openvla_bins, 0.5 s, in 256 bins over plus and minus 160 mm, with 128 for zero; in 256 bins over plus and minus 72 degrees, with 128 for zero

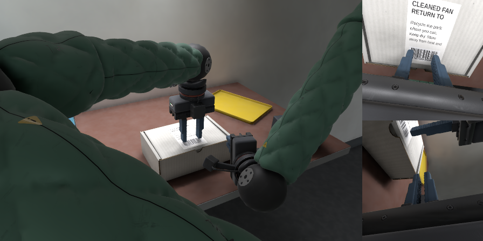R 131 56 676, -9 -33 94, -7 -94 -33, 8. L 29 41 719, 0 86 51, 92 -20 33, 35. Base. Camera 1317, 0 -86 -50

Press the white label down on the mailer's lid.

176 96 131 102 129 129 111 128 138 136 128 128 128 82 128 128 128
